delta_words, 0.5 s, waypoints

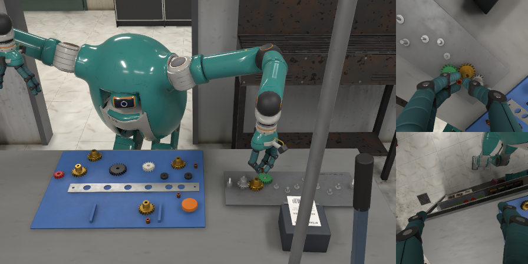R -646 692 1299, 0 100 0, 97 0 -24, 126, tips 0 -75 146, 12 74 147, -12 74 147. L 197 814 992, -1 100 0, -81 0 -59, 1, tips 0 9 145, 12 -10 146, -12 -9 146. Base. Camera 902, 0 56 83, 100 0 0

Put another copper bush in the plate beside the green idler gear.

R left 1 tipaway 0i500500500m500500500 L right 51 down 31 near 9 tipaway 0 close 1t500500500i500501500m500501500 B500500500
